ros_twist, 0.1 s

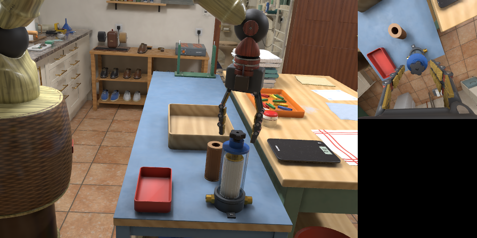R 647 -364 242, 0 -1 -100, 78 -62 1, 76. Base. Camera 241 -1096 597, 28 88 -37, 96 -28 5

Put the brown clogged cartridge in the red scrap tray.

twist: {linear: {x: -0.002, y: 0.001, z: 0.019}, angular: {x: 0.01, y: 0.00, z: -0.08}}
gripper: {position: 0.076}
cmd_vel: {linear: {x: 0.000, y: 0.000}, angular: {z: 0.00}}
